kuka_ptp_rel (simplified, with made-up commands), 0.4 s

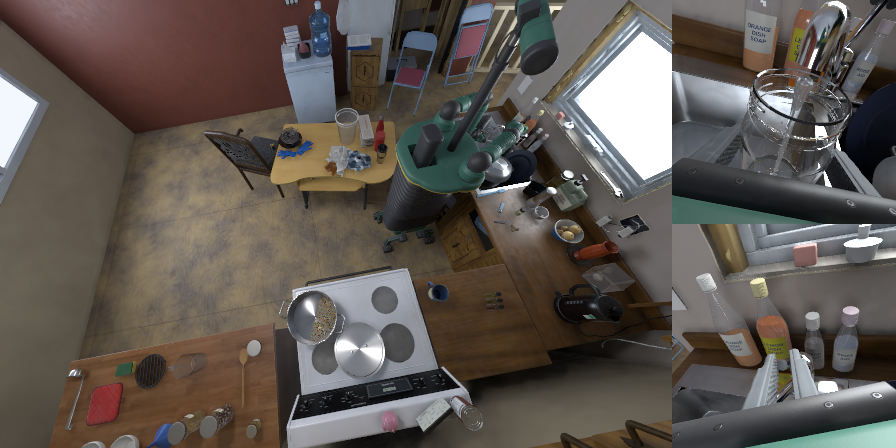R joints -26 91 30 37 -128 25 106, 759 210 200, 83 27 -48, 31 -95 1, 17. L joints 20 93 2 87 -20 -64 -2, 629 302 38, 90 -2 -43, -2 -100 0, 91. Torso joints 926. Base. Camera -770 -819 1528, 2 40 -92, 98 -19 -7

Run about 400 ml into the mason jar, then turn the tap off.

R: GRIP(0.0)
L: GRIP(80.9)
